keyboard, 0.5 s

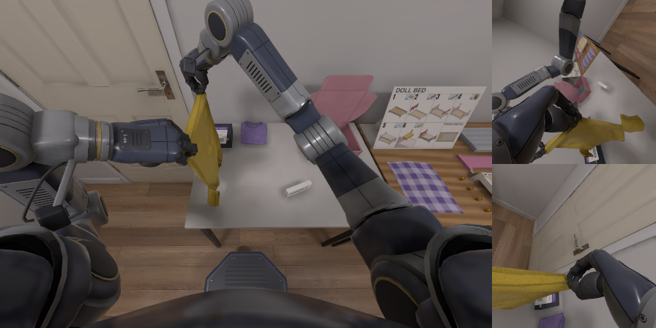R -136 303 472, 0 98 20, -86 -10 50, 0, tips 17 45 122, 23 55 125, 7 52 124, -10 43 56, -22 42 51. L -138 304 216, 12 89 44, -98 17 -8, 0, tips 11 -47 123, 22 -45 124, 4 -56 126, -13 -47 122, -28 -48 110. Base. Head 0 56. Camera 1486, 0 83 56, 100 0 0

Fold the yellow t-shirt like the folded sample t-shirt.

R> a86 f9 i3 q3 j6 L> a86 f10
